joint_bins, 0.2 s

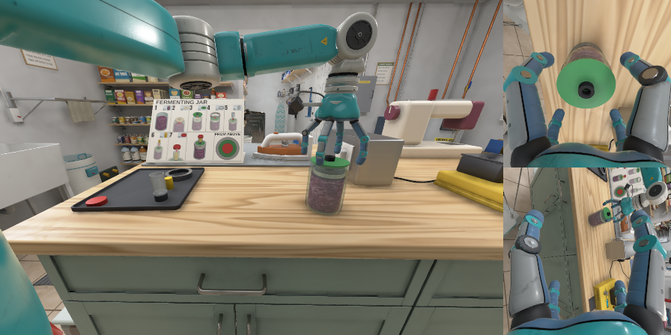R joints 32 61 10 118 -63 87 -128, 374 -255 311, 15 83 -54, 98 -5 19, 126, tips 0 -73 123, 72 0 123, 0 72 123, -72 0 123. L joints 80 37 -62 74 -96 97 140, 546 166 138, 0 1 -100, 1 100 1, 106, tips 0 60 123, 59 0 123, 0 -59 123, -59 0 123. Torso joints 500. Base. Head 40 19. Camera 147 60 236, 72 61 -33, 65 -76 0

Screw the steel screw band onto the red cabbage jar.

128 128 128 128 128 128 128 255 128 128 128 128 128 128 128 128 128 128 128 128 130 129 129 130 129 130 129 215 128 128 128 128 128 128 128 128 128 128 128 128 128 128 128 128 128 128
